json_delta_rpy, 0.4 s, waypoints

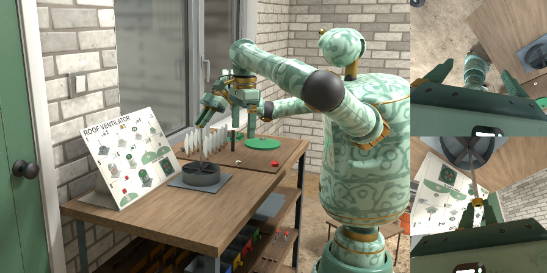R 603 -77 238, 48 47 -75, -70 71 0, 22. L 422 260 314, 0 0 -100, 43 -90 0, 110. Base. Camera 358 1395 621, 15 -95 -28, -99 -15 0

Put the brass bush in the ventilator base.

{"right": {"position": {"x": 0.0, "y": 0.0, "z": -8.0}, "grip": 0.00}, "left": {"position": {"x": -0.3, "y": 0.0, "z": 0.3}, "rotation": {"roll": -0.3, "pitch": -0.1, "yaw": -0.6}}}
